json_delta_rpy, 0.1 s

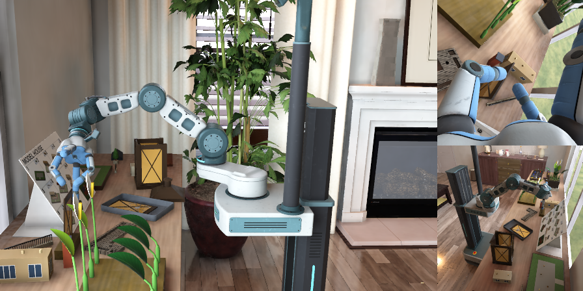R 628 186 219, 0 79 -61, 100 3 4, 22, tips 0 -22 155, 123 0 139, 0 19 154, -123 0 139. Base. Camera 269 1534 673, -6 -97 -24, -100 6 3

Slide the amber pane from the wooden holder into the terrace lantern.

{"arm": {"position": {"x": 0.1, "y": 1.4, "z": -8.1}, "rotation": {"roll": -0.1, "pitch": -0.4, "yaw": -0.2}, "grip": 0.15}}
